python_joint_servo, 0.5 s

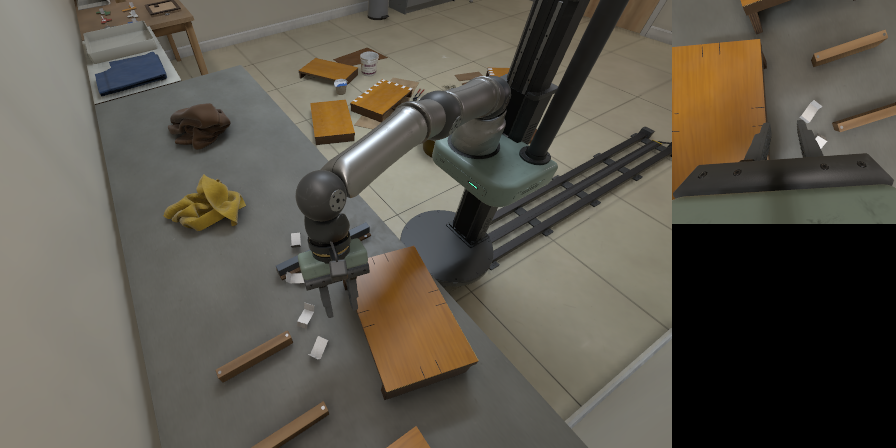R joints -21 66 -7 24 25 80 120, 736 326 930, 8 36 -93, 97 -23 0, 36. Torso joints 421. Base. Camera 867 578 1496, -30 -57 -76, -86 50 -4
arm.servo_j([-0.374, 1.144, -0.121, 0.414, 0.431, 1.391, 2.102])
arm.gripper.move(0.036)
torso.move(0.421)
base.move(0.000, 0.000, 0.000)

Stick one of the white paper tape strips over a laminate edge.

arm.servo_j([-0.391, 1.108, -0.158, 0.552, 0.469, 1.120, 2.380])
